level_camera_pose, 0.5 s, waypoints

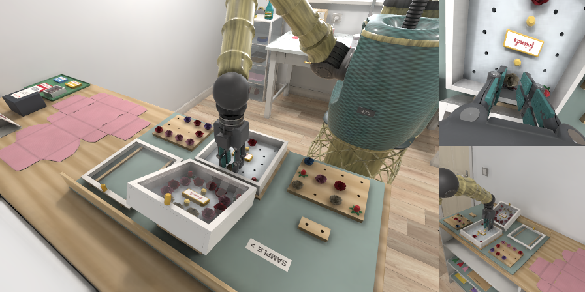R 19 470 484, 0 100 0, 84 0 -54, 31. Base. Camera 528, -2 64 77, 100 4 0
R505617371500600500584500446031 B500500500

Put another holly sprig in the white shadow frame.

R521608369503600502566500425017
